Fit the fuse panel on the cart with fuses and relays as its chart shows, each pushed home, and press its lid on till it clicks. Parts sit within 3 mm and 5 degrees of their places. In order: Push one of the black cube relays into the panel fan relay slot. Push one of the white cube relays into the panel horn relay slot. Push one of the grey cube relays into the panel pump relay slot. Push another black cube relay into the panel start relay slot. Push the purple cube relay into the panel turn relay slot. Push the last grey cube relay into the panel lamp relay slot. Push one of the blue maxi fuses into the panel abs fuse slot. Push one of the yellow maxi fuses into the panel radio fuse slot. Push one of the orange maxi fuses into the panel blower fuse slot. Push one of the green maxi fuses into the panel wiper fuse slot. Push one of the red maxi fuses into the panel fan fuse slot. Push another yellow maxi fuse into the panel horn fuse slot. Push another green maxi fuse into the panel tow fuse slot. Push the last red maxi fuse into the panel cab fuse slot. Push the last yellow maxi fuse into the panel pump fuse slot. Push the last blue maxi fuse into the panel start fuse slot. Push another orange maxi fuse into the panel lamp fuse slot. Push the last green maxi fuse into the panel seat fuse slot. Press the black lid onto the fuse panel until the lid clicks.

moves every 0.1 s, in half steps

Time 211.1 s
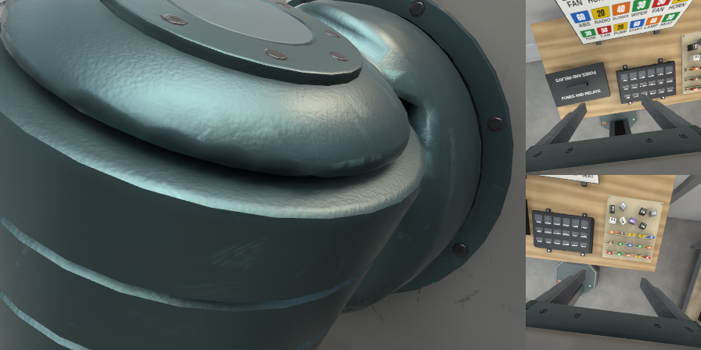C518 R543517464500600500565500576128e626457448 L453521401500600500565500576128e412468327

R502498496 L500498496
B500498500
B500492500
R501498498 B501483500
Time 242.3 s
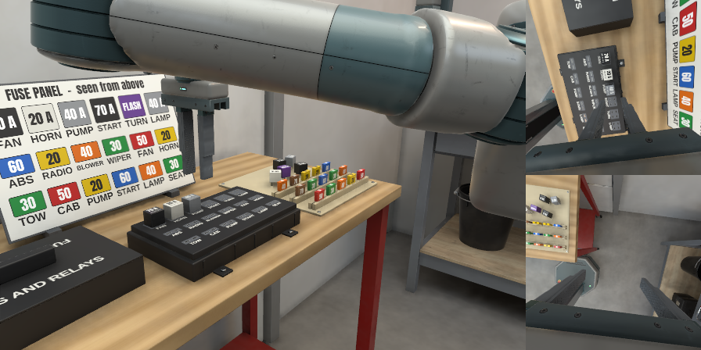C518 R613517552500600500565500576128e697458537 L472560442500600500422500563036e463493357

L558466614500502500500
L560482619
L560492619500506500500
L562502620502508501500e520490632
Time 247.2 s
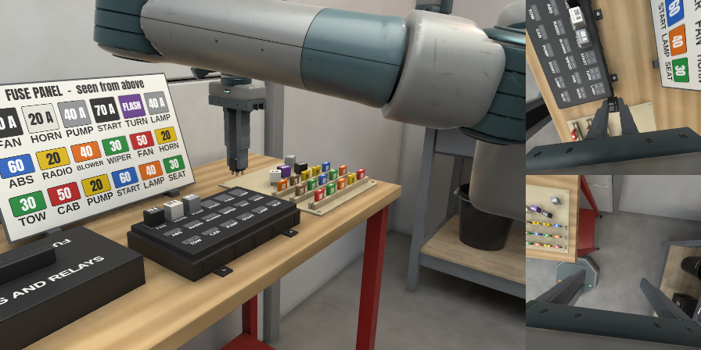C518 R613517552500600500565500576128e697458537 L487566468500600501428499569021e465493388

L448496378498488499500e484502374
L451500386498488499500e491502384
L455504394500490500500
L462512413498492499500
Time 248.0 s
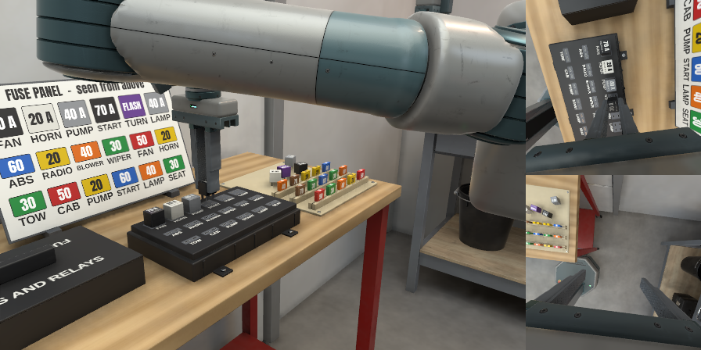C518 R613517552500600500565500576128e697458537 L475570442500600501422500563021e463497358

hold
hold
hold
L501502498
L501508498
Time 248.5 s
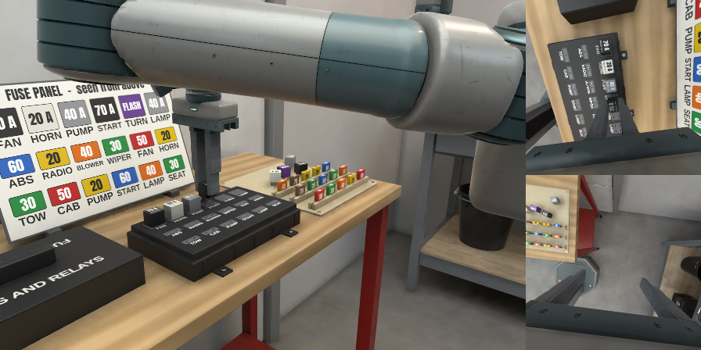C518 R613517552500600500565500576128e697458537 L475571442500600501422500563021e463498358

L500516500499498502500
L501522498
L501528498
L501534498500500500500
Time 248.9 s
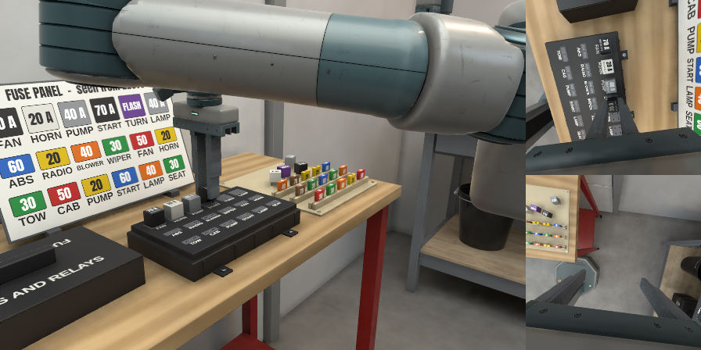C518 R613517552500600500565500576128e697458537 L475573443499600500422499562021e462499359

L501546498
L501548498
L501550498
L501540498
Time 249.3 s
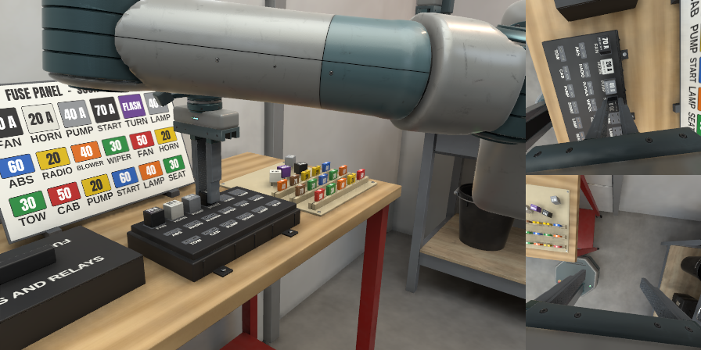C518 R614517552500600500565500576128e696457537 L475575443499600500422499563022e462500359

L501520498
L501500498e501494503
L501496498
hold
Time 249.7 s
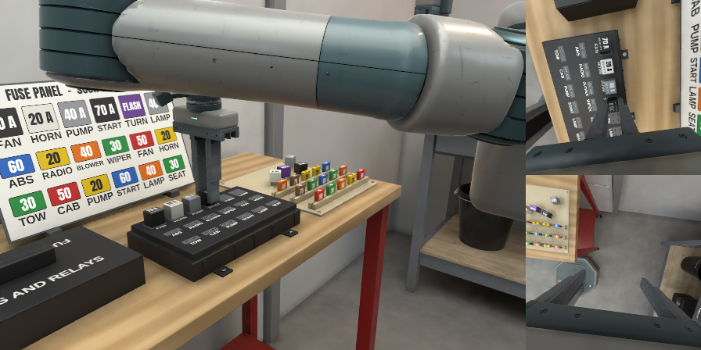C518 R613518552500600500565500576128e696458537 L475575443500600500422500563021e462499359

hold
hold
hold
hold
L501496498500500500515
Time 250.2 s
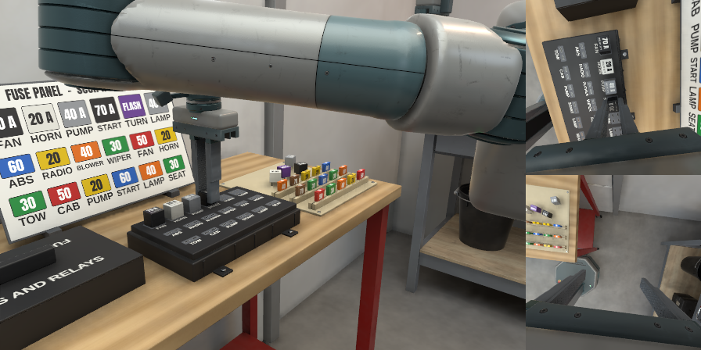C518 R613517552500600500565500576128e697458537 L475575443500600500422500563021e462499359

hold
hold
hold
L501490498
L501472498
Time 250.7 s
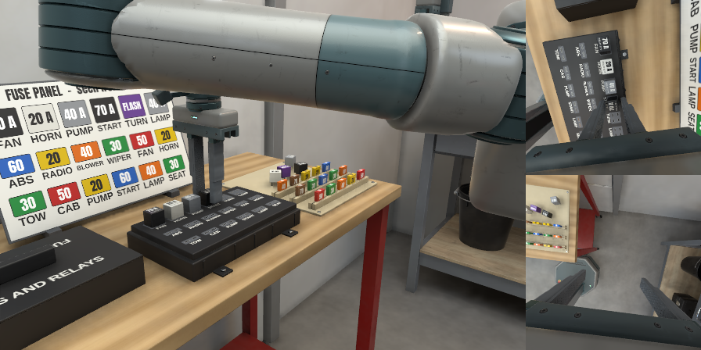C518 R613517552500600500565500576128e697458537 L475574443500600500422500563036e462499359

L508448510
L522424530
L537420558
L553434583e506454593
